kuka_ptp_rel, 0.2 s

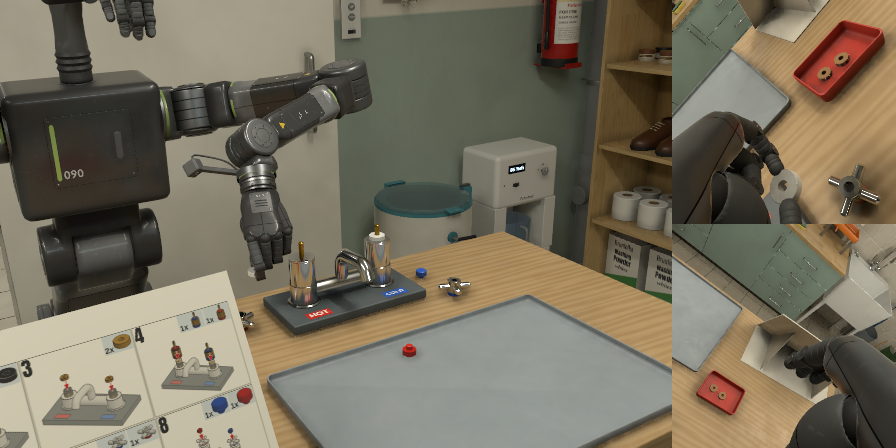R joints 139 4 -76 65 -89 106 -118, 435 39 1341, 0 0 -100, 100 0 0, 96, tips 15 -12 123, 21 106 124, 4 106 125, -13 107 122, -28 104 102. L joints 109 53 -109 120 62 -58 62, 479 175 942, 0 0 -100, -97 25 0, 12, tips 18 -28 106, 18 -65 108, 6 -45 63, -10 -42 56, -22 -42 51. Torso joints 263. Camera 1453 -177 1402, -84 43 -34, 46 88 -4

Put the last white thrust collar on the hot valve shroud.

L: PTP_REL {A1 2.92, A2 5.72, A3 1.24, A4 1.69, A5 2.89, A6 -3.57, A7 -1.95}
L: GRIP(0.0)
